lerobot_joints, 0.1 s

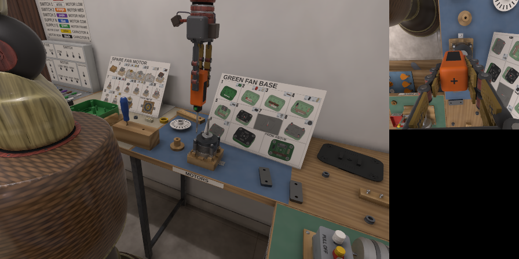R joints 43 -7 31 108 0 49 52, 353 -298 309, 0 1 -100, 100 -9 0, 41. Torso joints 287. Base. Camera -242 -489 484, 83 28 -48, 33 -94 3
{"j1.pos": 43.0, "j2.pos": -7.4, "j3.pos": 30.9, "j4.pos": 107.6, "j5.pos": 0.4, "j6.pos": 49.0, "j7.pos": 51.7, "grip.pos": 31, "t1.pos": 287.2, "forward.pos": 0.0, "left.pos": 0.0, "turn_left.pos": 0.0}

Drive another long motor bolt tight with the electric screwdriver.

{"j1.pos": 42.5, "j2.pos": -7.6, "j3.pos": 31.2, "j4.pos": 108.0, "j5.pos": 0.2, "j6.pos": 48.3, "j7.pos": 52.6, "grip.pos": 24, "t1.pos": 287.3, "forward.pos": 0.0, "left.pos": 0.0, "turn_left.pos": 0.0}
